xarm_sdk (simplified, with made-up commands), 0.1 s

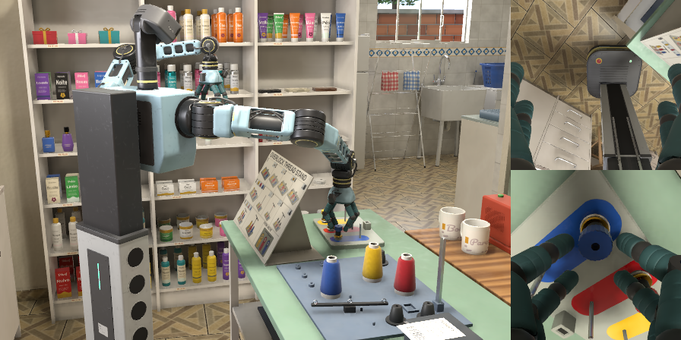R 485 -424 63, 0 0 -100, -16 99 0, 33, tips 18 -25 131, 19 24 131, -19 24 131, -19 -24 131. L 472 146 418, 0 0 -100, 0 -100 0, 112, tips 19 66 131, 19 -66 131, -19 -66 131, -19 66 131. Base. Camera -1008 -1306 672, 75 62 -24, 64 -77 -1
right.set_servo_cartesian([484.7, -423.9, 63.4, 180.0, 0.0, -170.7])
right.set_gripper_position(251)
right.move_thumb(18.3, -25.0, 131.2)
right.move_index(18.6, 24.2, 131.2)
right.move_middle(-18.6, 24.2, 130.8)
right.move_ring(-18.6, -23.9, 131.2)
left.set_servo_cartesian([472.0, 146.4, 417.6, -179.9, 0.1, 0.0])
left.set_gripper_position(850)
left.move_thumb(18.6, 66.1, 131.0)
left.move_index(18.6, -66.1, 131.0)
left.move_middle(-18.6, -66.1, 131.0)
left.move_ring(-18.6, 66.1, 131.0)
base.move(0.0, 0.0, 0.0)

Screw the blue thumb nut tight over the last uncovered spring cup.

right.set_servo_cartesian([479.9, -414.5, 63.3, 179.9, 0.0, -137.7])
right.set_gripper_position(250)
right.move_thumb(18.3, -24.6, 131.1)
right.move_index(18.6, 24.0, 131.2)
right.move_middle(-18.6, 24.5, 130.9)
right.move_ring(-18.6, -24.2, 131.2)
left.set_servo_cartesian([471.8, 146.2, 417.8, -179.9, 0.1, 0.0])
